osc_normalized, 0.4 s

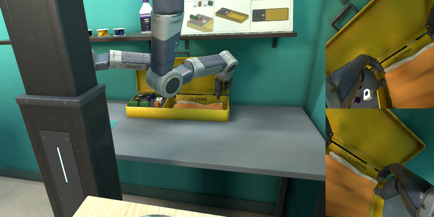R 525 -322 86, 14 6 -99, 99 3 15, 23, tips 15 28 124, 24 66 125, 6 66 125, -10 41 66, -22 39 59. L 517 -115 86, 15 -6 -99, -99 -3 -15, 22, tips 15 -28 124, 24 -66 125, 6 -65 125, -10 -41 66, -21 -39 60. Base. Camera -551 -370 480, 88 27 -39, 26 -96 -6

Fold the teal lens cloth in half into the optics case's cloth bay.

[-0.073, -0.004, 0.063, 0.005, 0.030, -0.002, 0.47, 0.000, -0.008, 0.000, 0.000, 0.006, 0.000, 0.000, 0.009, 0.000, 0.000, 0.000, 0.000, 0.000, 0.000, 0.000, -0.072, -0.001, 0.066, -0.008, 0.031, 0.001, 0.46, -0.001, 0.008, 0.001, 0.000, -0.007, 0.000, 0.000, -0.010, 0.003, 0.000, 0.000, 0.000, 0.000, 0.000, 0.000, 0.000, 0.000, 0.000]
